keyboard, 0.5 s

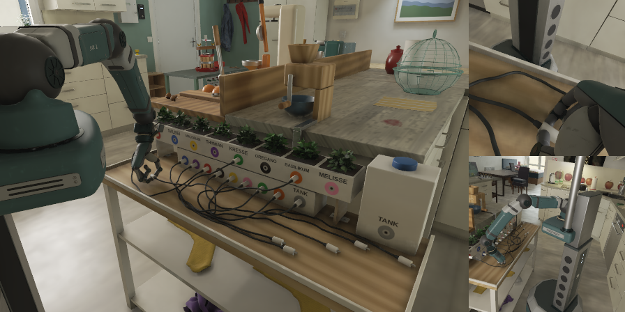R -289 496 972, 51 86 -2, -67 38 -64, 1, tips 19 35 106, 18 57 108, 7 45 62. Base. Camera 504, 0 39 92, 100 1 0

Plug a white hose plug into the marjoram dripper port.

> f2 x1 thumb -3 -16 13 index -4 14 14 middle 0 1 -1
